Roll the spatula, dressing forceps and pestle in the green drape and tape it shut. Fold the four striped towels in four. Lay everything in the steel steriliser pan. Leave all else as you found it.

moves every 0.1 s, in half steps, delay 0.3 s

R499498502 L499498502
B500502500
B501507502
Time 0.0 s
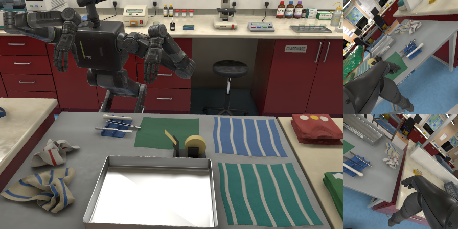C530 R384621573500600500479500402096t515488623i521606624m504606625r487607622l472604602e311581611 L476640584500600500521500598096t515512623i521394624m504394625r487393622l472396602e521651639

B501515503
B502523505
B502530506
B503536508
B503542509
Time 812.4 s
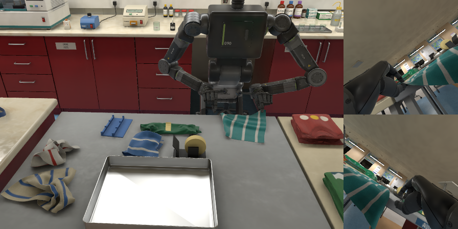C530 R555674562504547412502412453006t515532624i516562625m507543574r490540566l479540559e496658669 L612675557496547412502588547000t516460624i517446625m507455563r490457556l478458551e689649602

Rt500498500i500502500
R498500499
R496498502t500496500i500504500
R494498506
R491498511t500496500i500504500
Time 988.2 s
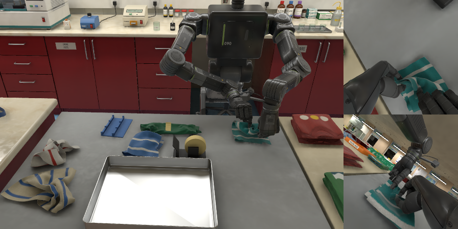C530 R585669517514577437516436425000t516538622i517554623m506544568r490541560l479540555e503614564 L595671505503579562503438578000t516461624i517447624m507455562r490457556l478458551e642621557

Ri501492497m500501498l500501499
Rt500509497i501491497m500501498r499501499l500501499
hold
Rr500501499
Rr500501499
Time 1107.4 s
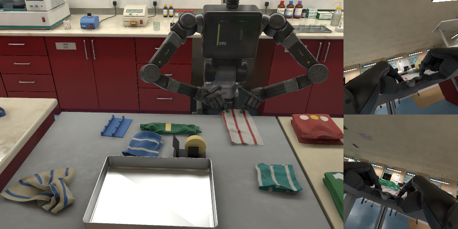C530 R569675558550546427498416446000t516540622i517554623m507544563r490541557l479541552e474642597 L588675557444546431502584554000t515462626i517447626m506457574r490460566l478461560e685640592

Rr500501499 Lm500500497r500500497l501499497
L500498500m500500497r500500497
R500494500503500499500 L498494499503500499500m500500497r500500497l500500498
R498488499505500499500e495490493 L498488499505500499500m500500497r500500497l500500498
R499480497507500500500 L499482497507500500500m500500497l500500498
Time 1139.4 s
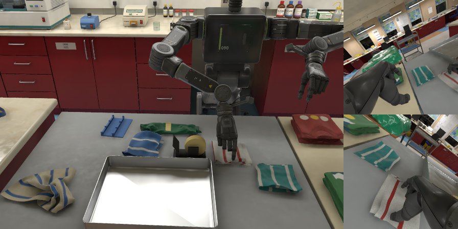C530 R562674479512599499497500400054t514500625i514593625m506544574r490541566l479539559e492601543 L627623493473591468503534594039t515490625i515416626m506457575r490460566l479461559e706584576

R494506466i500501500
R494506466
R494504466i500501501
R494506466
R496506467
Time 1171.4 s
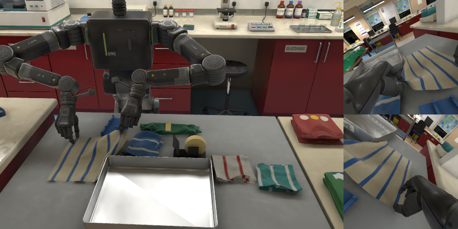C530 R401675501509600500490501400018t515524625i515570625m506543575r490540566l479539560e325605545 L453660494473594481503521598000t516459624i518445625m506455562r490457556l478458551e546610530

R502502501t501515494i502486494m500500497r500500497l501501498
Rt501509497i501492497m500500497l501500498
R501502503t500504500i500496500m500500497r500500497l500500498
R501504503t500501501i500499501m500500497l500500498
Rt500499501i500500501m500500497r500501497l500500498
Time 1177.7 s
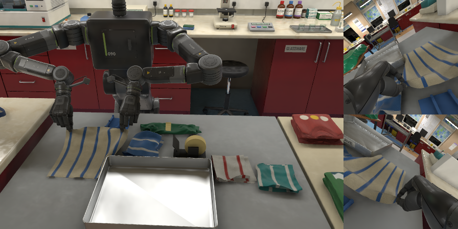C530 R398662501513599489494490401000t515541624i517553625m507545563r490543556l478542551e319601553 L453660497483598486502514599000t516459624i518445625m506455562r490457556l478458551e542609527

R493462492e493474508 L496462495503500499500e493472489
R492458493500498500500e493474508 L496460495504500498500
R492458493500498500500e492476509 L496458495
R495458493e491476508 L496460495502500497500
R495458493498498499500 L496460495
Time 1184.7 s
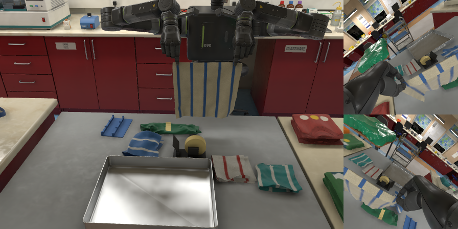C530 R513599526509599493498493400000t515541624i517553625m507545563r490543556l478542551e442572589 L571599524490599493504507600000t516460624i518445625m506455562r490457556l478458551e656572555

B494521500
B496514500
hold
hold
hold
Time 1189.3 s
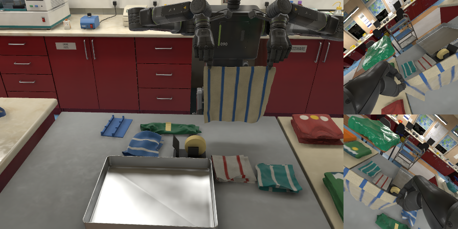C530 R540600511509599494498494400000t515541624i517553625m507545563r490543556l478542551e469571578 L598600510491599493503507600000t516459624i518445625m506455562r490457556l478458551e675576561

R525500441e543502465 L526502439e497502498
R526504439 L526504439
R524506438 L524506438
R522510439 L522510439
R518510441 L518512441
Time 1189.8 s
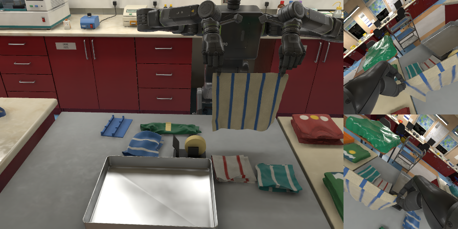C530 R546600496509599493498494400000t515541624i517553625m507545563r490543556l478542551e479570570 L604600494491599494503507600000t516459624i518445625m506455562r490457556l478458551e675578561

R514514443 L516514444
R510520455 L510518455
R506524466 L506522466
R501524478 L501522478
R501518487 L502518485
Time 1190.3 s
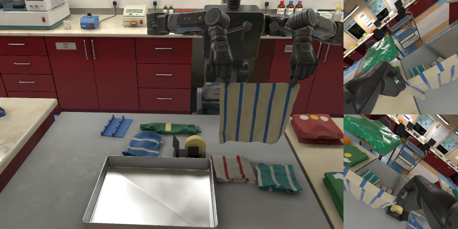C530 R551604482509599494498494400000t515541624i517553625m507545563r490543556l478542551e488572564 L609604481491599494503507600000t516459624i518445625m506455562r490457556l478458551e672580559

R500514500497500501500 L501514498
R500514512 L502514513497498501500
R500516523496500500500e482502508 L501516526e522506510
R500520532496502500500 L502520533496500500500
R500524544495500501500 L500524544496500500500
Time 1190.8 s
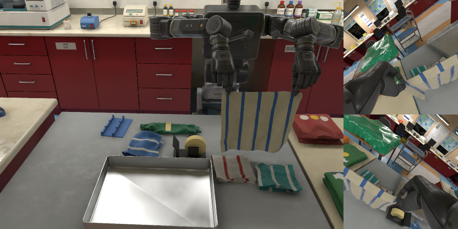C530 R551609478508599493498493400000t515541624i517553625m507545563r490543556l478542551e491575561 L609609476491599493503507600000t516459624i518445625m506455562r490457556l478458551e670583558

R501526551496500500500 L501528551495500501500
R501526558496500500500 L501526558496500500500
R500522560496500500500 L502522561496500500500
R502522561 L502520561
R501522558497500501500e475506516 L503522559497500501500
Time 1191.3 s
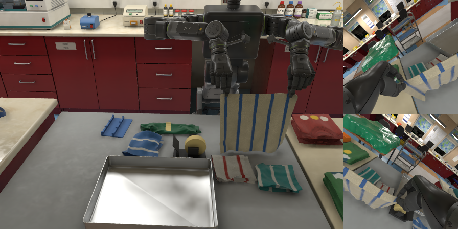C530 R551615487508599489497489401000t515541624i517553625m507545563r490543556l478542551e485576564 L609615486491599489502511599000t516459624i518445625m506455562r490457556l478458551e677586561

R502526557497500501500e475506516 L502526557
R501528554497500501500e479508513 L501528554497502501500e524510518
R501534554497500501500 L500534553e522512517
R501534551 L501536551496500500500e522514517
R501540551497500501500 L501540551
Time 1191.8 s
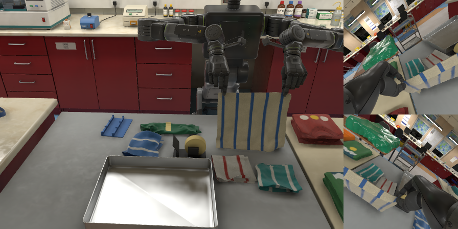C530 R552622502508599485497485401000t515541624i517553625m507545563r490543556l478542551e477579569 L610622501491598486502515599000t516459624i518445625m506455562r490457556l478458551e686591567

R500542548497500501500 L502540549
R503540548 L501540547498500499500
R502542545 L502542545
R502542545 L502544545
R500544544e493520505 L500542544
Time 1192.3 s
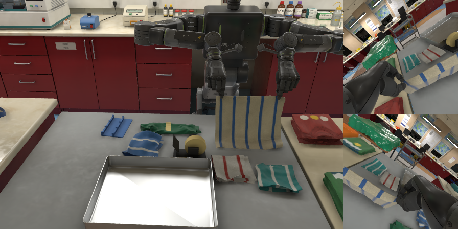C530 R552631513508598482497483402000t515541624i517553625m507545563r490543556l478542551e473583571 L610631512491598483502517599000t516459624i518445625m506455562r490457556l478458551e690594570

R500544544e493518505 L500542544502500501500
R500542544503500499500e495520504 L500542544
R502536540e496520502 L502536540504500500500
R501528535504500500500e499516502 L501528535505500499500
R500520528504500500500e499512502 L500520528
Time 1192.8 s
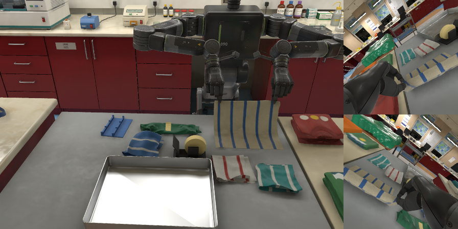C530 R552642524508598483497483402000t515541624i517553625m507545563r490543556l478542551e472589572 L610642522491598483502517598000t516459624i518445625m506455562r490457556l478458551e693599573

R500514521e500504500 L500514521503500499500
R500508512e500504500
hold
L501498503
hold
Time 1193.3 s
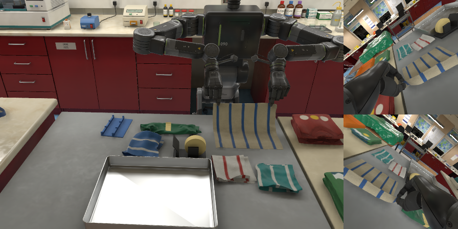C530 R553648530508599486497486401000t515541624i517553625m507545563r490543556l478542551e471593573 L610648529491599486502514599000t516459624i518445625m506455562r490457556l478458551e694603575

hold
L499498502
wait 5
R499502502503500499500 L500502500503500499500
R500508500504500500500 L501508498504500500500
R501514498508500502500 L502514497507500500500
R503518495511500502500 L502518497510500499500
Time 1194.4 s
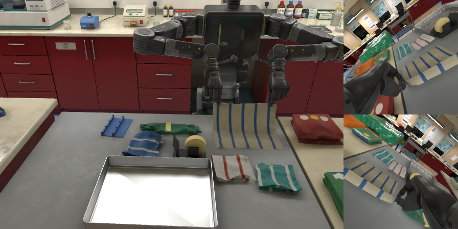C530 R553649531508599486497486401000t515541624i517553625m507545563r490543556l478542551e471593573 L611649529491599486502514599000t516459624i518445625m506455562r490457556l478458551e694603575

R502520492513500501500 L502520492514502496500
R502520489515500502500 L502520489515502497500
R501516487516500500500 L502516485515500497500
R503512483516500500500 L500512484517500498500
R501508482517500498500 L501508482516500500500
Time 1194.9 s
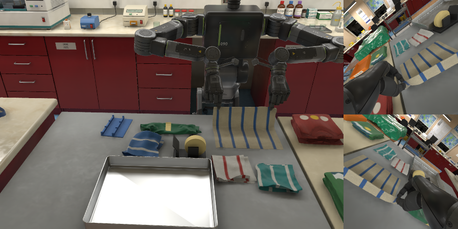C530 R553654529507600496498496400000t515541624i517553625m507545563r490543556l478542551e473594571 L611654528493600496503504600000t516459624i518445625m506455562r490457556l478458551e693604574

R502506480516500500500 L502506480516500500500
R500506479516500500500 L501506478516500500500
R501506478516500500500 L500506477517500498500e484492484
R500508477517500498500 L500508477517500498500e482492483
R501508475517500498500e517494487 L501508478517500498500e482492483
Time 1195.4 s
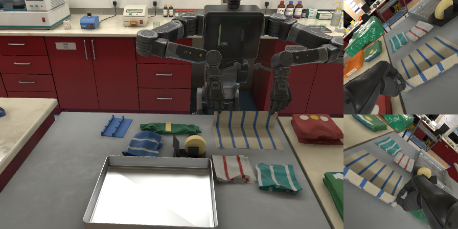C530 R554656525507599509498509400000t515541623i517553625m507545563r490543556l478542551e475594570 L611656524493599509503491600000t516459624i518445625m506455562r490457556l478458551e691603572

R500512477517500498500 L502510476516500500500
R501512475516500500500 L502512476516500500500
R501512475516500500500 L501512475516500500500
R501512475516500500500 L499514474517500498500
R499514474516500500500 L500514472517500498500
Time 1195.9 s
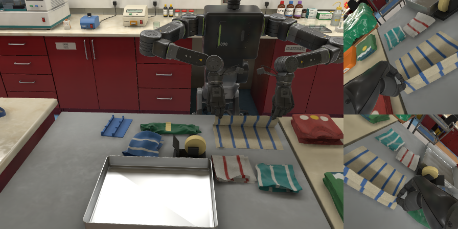C530 R554659520508597524498524403000t515541623i517554625m507545563r490543556l478542551e479593567 L612659518494597524503476597000t516459624i518445625m506455562r490457556l478458551e687602568

R500516472516502500500 L500514472516500500500
R500516472517502498500 L499516474514500499500
R499516474517500498500 L499516474514500499500
R497518473516500500500 L500518472516500500500
R498520471516500500500 L498518471516500500500
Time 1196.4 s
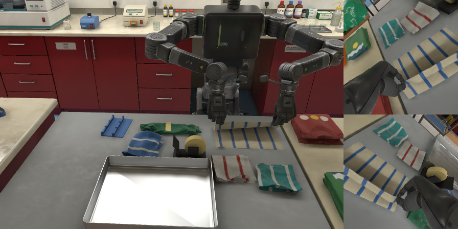C530 R554663513508592537497538407000t515542623i517554625m507545563r490543556l478542551e485595563 L612663511494592538503462593000t516460624i518445625m506455562r490457556l478458551e680603564

R499520469514500499500 L498520471517500498500
R499520469514500499500 L499520469514500499500
R497518473513500501500 L499518469513500498500
R498516476511500502500 L499516474510500499500
R499510481507500500500 L498510483507500500500
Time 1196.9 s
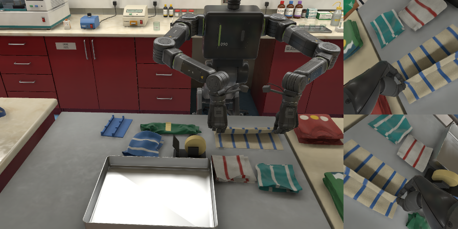C530 R554668506509586550498550414000t515542623i517554625m507545563r490543556l478542551e494599559 L612668505495586551503449586000t516460624i518446625m506455562r490457556l478458551e671605559

R500508488 L500508488504498500500
hold
R498500499500500500500 L498500499
hold
hold
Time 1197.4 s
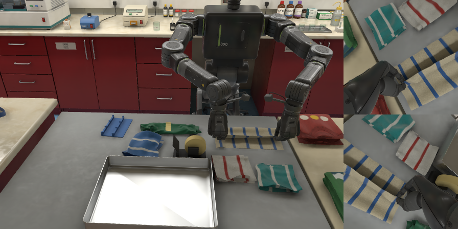C530 R554671501509582557498557418000t515542623i517554625m507545563r490543556l478542551e503602557 L612671499494582557502443582000t516460624i518446625m506455562r490457556l478458551e662607556

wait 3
R499498502495500501500t502513495i502487494m500500501r499500501 L500498500496500500500t501486495i501514495m500500501r500500501l500500501
R500498500490500501500t501505498i501494497m500499505r500499502l501499503e493490500 L500498500491502499500t500494497i499507497m500501505r500500503
R501498498485500503500t501496501i500502500m499499510r500498505l501497505 L500498500484502500500t500503500i498498500m500502510r500502508l501501504
R501498498483498502500t500493501i499504500m499500506r500498508l500499504 L500498500482500499500t500504500i499496500m500500506r500501506l501502505
R502500501485498503500t501490501i499507500m500500503l500499503 L500498500484500500500t501508501i499492501m500500502r500501503
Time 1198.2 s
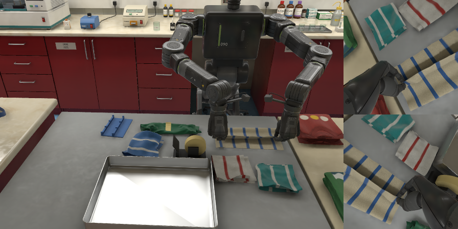C530 R554671501508583555498555417000t514542623i516554625m507545563r490543556l478542551e503602557 L611672499494583556502444583000t515460624i517446625m506455563r490457556l478458551e662607556

R502498501486500501500t500494501i499505501m500500502r500499505 L498498499486500501500t500505501i499495501m500500502r500500502
R500498500488500500500t500496501m500500503r500500502l500500502 L500498500490500501500t500504500i499496500m500501504r500500502l500500502e514494504
R500498500490500501500t500498500i500501500r500500501 L499498502491500499500r500500502
R500496500491500499500l501500502 L499496502491500499500i500499500l500500502
R500496500490500501500i500501500m500500501 L500496500488500500500t500502500i500498500r500501501
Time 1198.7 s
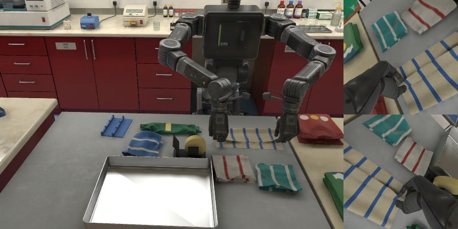C530 R554672500507589545498545411004t515533624i516561625m506544572r490541565l478539557e499600558 L611672498495589545503455589004t515467625i516440626m506456571r490459563l479460556e666607558

R498498499486500501500t500499500i499502500 L501496498486500501500
R499498497483500502500t500498500i499503500 L499498497483500502500t500502500i500498500l501501501
R499498495481500501500 L499498495481500501500
R499498495481500501500t500498500i500502500 L500498493481500501500t500502500i500498500
R500498493481500501500 L500498493481500501500
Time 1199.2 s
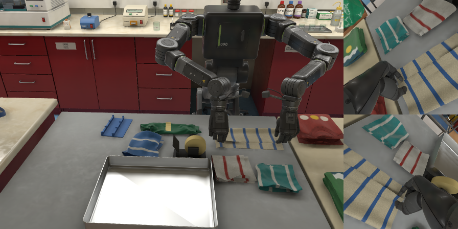C530 R554672499506593537497537407007t515531624i516562625m506544574r490541566l479539559e496600558 L611672497495593537503463593007t515469624i516437625m507457574r490460566l478460559e670606559

R500498493482500499500t500498500i500502500 L500498493481500501500t500502500i499498500
R499498490482500499500e494496503 L499498490481500501500
R500498488481500501500t500498500i499502500 L498498487483500502500t500502500i499498500
R499496486481500501500 L499498486481500501500t500501500i500498500
R499500486481500501500i500502500 L499498486481500501500t500501500i500498500
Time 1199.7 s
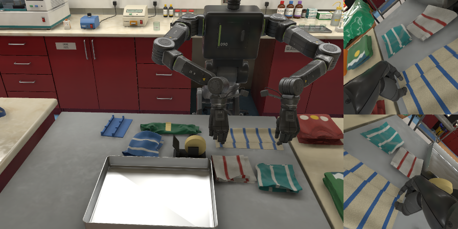C530 R554672496506597522497522402011t515528624i515565625m506544575r490541566l479539559e493600560 L611672494494597522503478598011t515472624i515435625m507457574r490460566l479461560e673607561

R498498483481500501500 L498498483481500501500
R499498481481500501500 L499498481481500501500
R499498478481500501500 L499498478481500501500
R500498477481500501500 L500496477481500501500
R499496474481500501500 L498494476481500501500
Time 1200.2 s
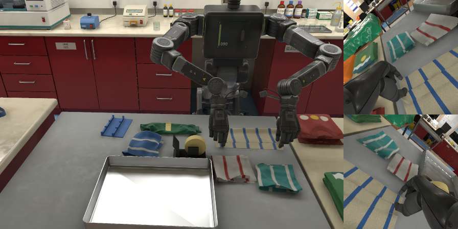C530 R554672491505600506497507400014t515527624i515567625m506544575r490541566l479539559e492600560 L611672490494600507503493600014t515473624i515433625m507457574r490460566l479461560e675608562

R500492477484500500500 L498492476483500502500
R499480478487500499500 L499480478486500501500e498496496
R498464483488500500500t501498500i500502500e499484497 L498464483488500500500t500502500i500498500e500486496
R498454492491500499500 L500454493491500499500e506480497
R500452504t500497500i500502500 L500454504t500503500i500498500
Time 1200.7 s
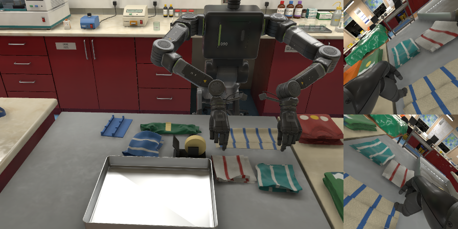C530 R554671484505599490497491400014t515527624i515567625m506544575r490541566l479539559e492602561 L611672482493599490503510599014t515473624i515433625m507457574r490460566l479461560e675610563

R499452513496500500500 L502454513497500501500
R500452516t500498500i500502500 L499452518497500501500t501502500i500498500
R501454519497500501500 L500452521497500501500
R501456522497500501500t500498500i500503500 L500456521497500501500t500502500i500497500
R500458523t500498500e488474505 L501458522i500498500
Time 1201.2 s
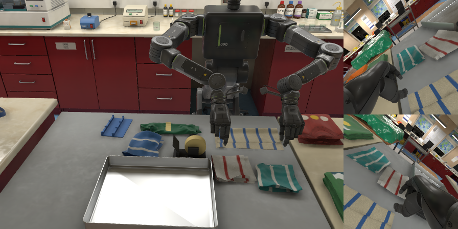C530 R554662483505599485497485401018t515524624i515569625m506544575r490541566l479539559e490598561 L611662481493599485503515599018t515476624i515431625m507457574r490460566l479461560e677607563

R499462525t500497500 L500462523498500499500t500503500i500498500
R500464528t500498500i499501500 L500462528t500502500
R500464532t500498500i499502500 L500464532t500502500i500498500
R501466535 L501464535
R501468538t500498500i500502500 L500468537t500502500i500498500
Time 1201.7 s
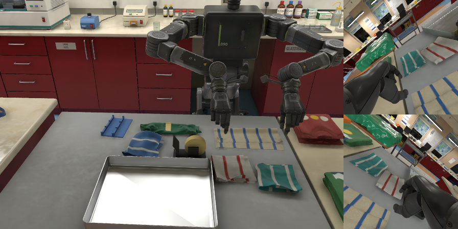C530 R554652488504598483497483402022t515521624i516573625m506544575r490541566l479539559e486592562 L611652486492598483503517598022t515479624i515427625m507457574r490460566l479461560e681603564

R501474535 L501474535e514484508
R501478531i500501500 L500480532e512484507
R500482523 L499484525
R499488518 L501488519
R500492512 L501492510
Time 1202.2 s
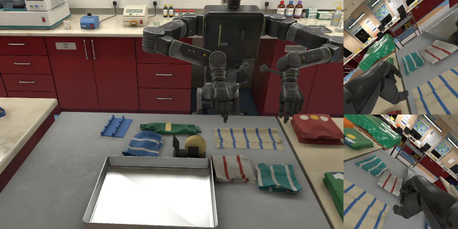C530 R554645496505598483497483402026t515519624i515575625m506544575r490541566l479539559e482589565 L611644494493598483503518598026t515481624i515425625m506457574r490460566l479461560e685600567

hold
hold
hold
hold
hold
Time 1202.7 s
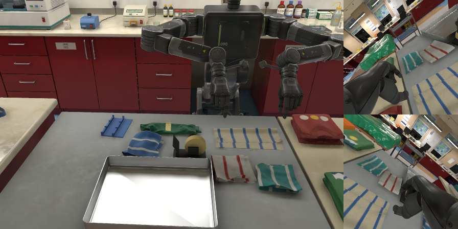C530 R554642499505598483497483401026t515518624i515575625m506544575r490541566l479539559e481587565 L611642498493598483503517598026t515482624i515425625m506457574r490460566l479461560e686598568

R498500503 L496496502
hold
hold
R499498502
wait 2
R498498503498498499500 L498500503500504500500t500501500i500499500
R499500506496496500500t500499500i500501500 L496502507501510498500t500502500i500498500
R499504509494494499500 L496504511501518498500
R498506511492492498500t500498500i500501500 L495506513502524497500t500503500i500498500
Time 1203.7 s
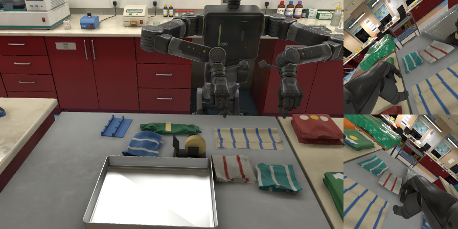C530 R554642499505598483497483401026t515518624i515575625m506544575r490541566l479539559e481588566 L611642498493598483503517598026t515482624i515425625m506457574r490460566l479461560e686598568

R497510512490492497500 L494510515502530497500
R496512514489490498500i500501500 L492512518503534495500t500503500i500498500
R498516515489488498500 L489512519503538495500i500498500
R498516515488488497500t500499500i500501500e480512514 L489512519503540495500t501502500i500497500
R498516515489488496500i500501500 L490514517503538495500
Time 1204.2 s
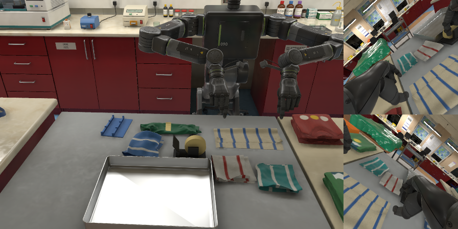C530 R554644501507597478502478403028t515517624i515576625m506544575r490541566l479539559e478590567 L610644500492599485519516597030t515485624i515422625m506457574r490460566l479461560e688598569

R497516512489488496500t500498500i500502500 L488516516503538495500t500502500i500498500
R497516512489488496500i500501500 L487514515505538496500t500503500i500498500e500492500
R497518512488488497500i500501500 L487514515505538496500i500498500e496488495
R498518511488488497500 L486514517503540495500t500503500i500498500
R499520509488488497500t500499500i500501500 L486518517502540497500i500498500
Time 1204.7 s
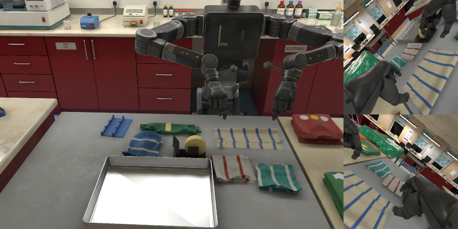C530 R554649504512594469512468406031t514515624i515578625m506544575r490541566l479539559e472595572 L607648504493599491553511584035t515488624i515418625m506457574r490460566l479461560e690597571

R499520506489488496500i500501500 L486516517502540497500t500502500i500497500
R499520506489488496500i500501500 L487516515502538497500t500502500
R499522506489488496500t501499500i500501500 L482514515502538497500t500503500i500497500
R499522506488488497500i500501500 L481516517502540497500
R499524506489488496500t500499500i500501500 L482516515500540496500t500503500i500497500
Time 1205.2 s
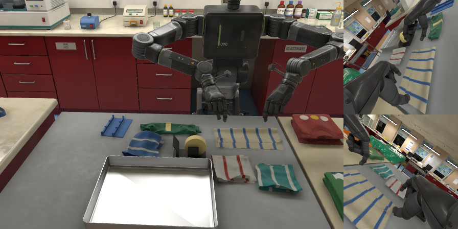C530 R554653505517591462520459411032t514514624i515579625m506544575r490541566l479539559e469600575 L604652508495600496576507565040t515491624i515415625m506457574r490460566l479461560e689597570

R500524504489488496500t500499500i500501500 L482518515500540496500
R500526504489488496500t500499500 L480520514502538497500t500503500i500497500
R500526504489488496500t500499500i500501500 L481522512502538497500e472516484
R500528504489488496500t500499500 L483528513502540497500t500503500i500498500e469516482
R499528502490490497500 L484532512499538497500
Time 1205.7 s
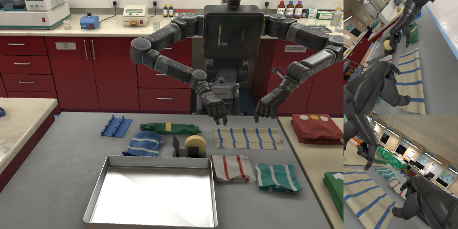C530 R554659506524586456527450418034t515513624i515581625m506544575r490541566l479539559e466607580 L600657511497600498593503536046t515495624i515411625m506457574r490460566l479461560e685600567

R500526496494494499500e504522505 L488542509499532497500i500499500
R500520488 L492544507501522498500
R501514487 L494542506500514500500
R500510488 L497536505500510500500
R501504494 L498522503
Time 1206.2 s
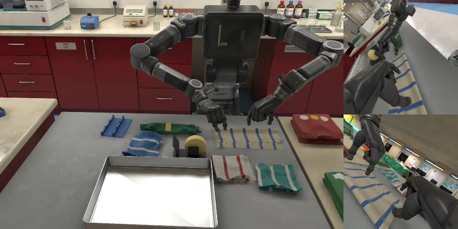C530 R554666506530582451533443425035t515512624i515581625m506544575r490541566l479539559e466615583 L596665514500600500600500506050t515498624i515409625m506457574r490460566l479461560e678605563

hold
hold
hold
hold
hold
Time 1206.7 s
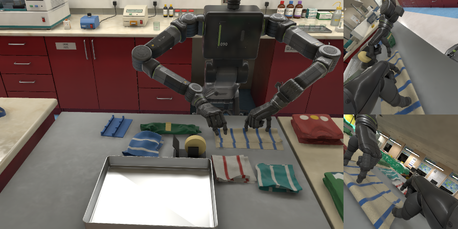C530 R554669503531582451533443425036t515512624i515581625m506544575r490541566l479539559e467616582 L595672515500600500600500498051t515498624i515409625m506457574r490460566l479461560e675610562

L503498499
hold
L502498501
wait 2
L501502503
L501506503
L501512503
L500514504
L500512504
